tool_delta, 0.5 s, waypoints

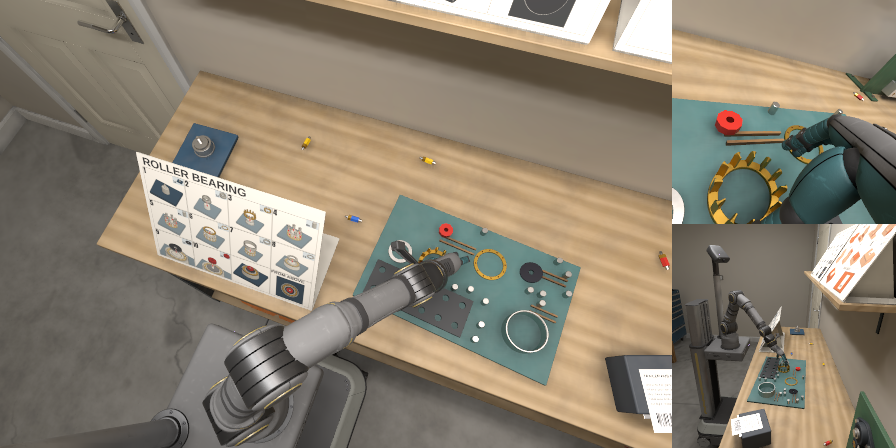R 181 918 258, -8 97 24, 95 0 31, 81, tips 13 -11 103, 18 86 105, 3 90 105. Base. Camera 1871, -5 93 36, 100 5 0

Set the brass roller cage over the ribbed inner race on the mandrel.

R496500502500500500500t500500500i498503499m500483499 B500500500
